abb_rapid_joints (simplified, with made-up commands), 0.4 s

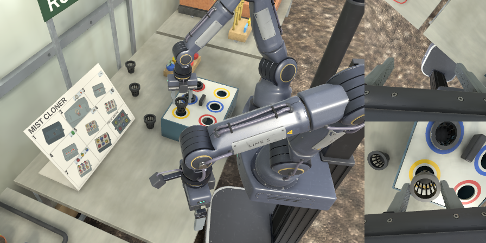R joints -30 32 -21 112 -13 42 97, 414 -138 179, 0 0 -100, -97 -25 0, 53. L joints 4 -4 -19 106 -21 71 4, 320 401 325, 0 0 -100, 35 -94 0, 110. Torso joints 583. Base. Camera 312 792 1025, 7 -69 -72, -99 -13 3
T_ROB_R: MoveAbsJ [-29.9,32.3,-21.0,111.9,-12.9,42.3,97.1], v10, fine, tool0;
T_ROB_R: g_MoveTo 53.4;
T_ROB_L: MoveAbsJ [3.6,-4.2,-18.8,106.4,-21.0,70.7,3.6], v10, fine, tool0;
T_ROB_L: g_MoveTo 110.0;
Set_torso [582.8];
Set_base [0.0,0.0,0.0];

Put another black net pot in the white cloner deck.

T_ROB_R: MoveAbsJ [-27.3,38.2,-20.8,112.9,-12.4,35.1,96.4], v150, fine, tool0;
T_ROB_R: g_MoveTo 49.7;
Set_base [0.1,0.0,0.0];
